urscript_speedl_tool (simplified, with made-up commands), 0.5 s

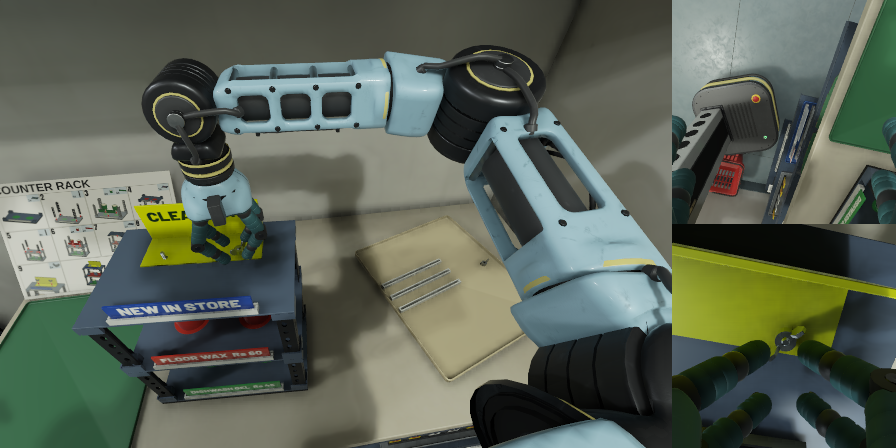R -153 353 316, 0 100 0, 96 0 28, 15, tips 19 -16 131, 19 16 131, -19 16 131, -19 -16 131. L -487 456 -57, 8 100 4, -38 0 93, 112, tips 19 66 131, 19 -66 131, -19 -66 131, -19 66 131. Base. Head -32 44. Camera 1577, 0 70 72, 100 0 0

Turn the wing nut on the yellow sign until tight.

right: speedl(in_tool([0.013, 0.033, 0.008, -0.30, 0.20, -1.99]), a=5)
right: rq_move(221)
right: set_thumb([0.000, 0.000, 0.000])
right: set_index([0.000, 0.000, 0.000])
right: set_middle([0.000, 0.000, 0.000])
right: set_ring([0.000, 0.000, 0.000])
left: speedl(in_tool([0.000, 0.000, 0.000, 0.00, 0.00, 0.00]), a=5)
left: rq_move(0)
left: set_thumb([0.000, 0.000, 0.000])
left: set_index([0.000, 0.000, 0.000])
left: set_middle([0.000, 0.000, 0.000])
left: set_ring([0.000, 0.000, 0.000])
set_base([0.000, 0.000, 0.000])
set_head([0.00, 0.00])
